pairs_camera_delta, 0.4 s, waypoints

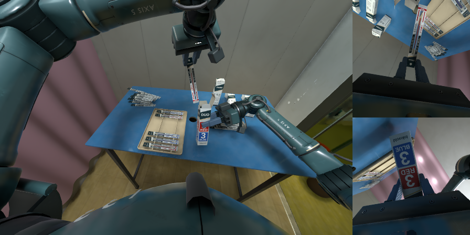R 110 18 480, -94 33 12, 2 38 -92, 42. L 45 -191 393, -2 13 99, -97 24 -5, 22. Base. Camera 471, 0 -72 -70

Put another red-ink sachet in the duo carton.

R: position x=+0 y=+0 z=+0 grip=-1 | L: position x=+50 y=+2 z=-17 rotation rx=+7.3 ry=+2.0 rz=+10.0 grip=-1 | base forward=+0 left=+0 turn_left=+0.0
